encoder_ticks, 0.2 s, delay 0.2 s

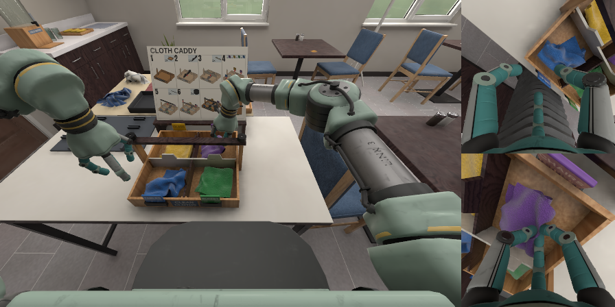R joints 95 5 -106 62 -94 81 -59, 589 41 65, 0 20 -98, -1 -98 -20, 2, tips 0 -11 147, 9 5 149, -4 5 146. L joints 114 66 -99 128 -113 115 8, 364 309 184, 0 0 -100, 96 -27 0, 60, tips 0 38 146, 33 -19 146, -33 -19 146. Torso joints 353. Base. Head 0 48. Camera 105 2 536, 67 0 -75, 0 -100 0
3127,2103,839,2758,974,2969,1376,2,0,-11,147,9,5,149,-4,5,146,3348,2797,917,3505,764,3361,2141,60,0,38,146,33,-19,146,-33,-19,146,353,0,0,2048,2048,2594

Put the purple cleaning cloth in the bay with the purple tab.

3106,2122,828,2771,963,2950,1377,25,0,13,133,-22,-12,124,20,-12,125,3348,2797,917,3505,764,3361,2141,61,0,39,147,33,-19,146,-33,-18,146,353,0,0,2048,2047,2594
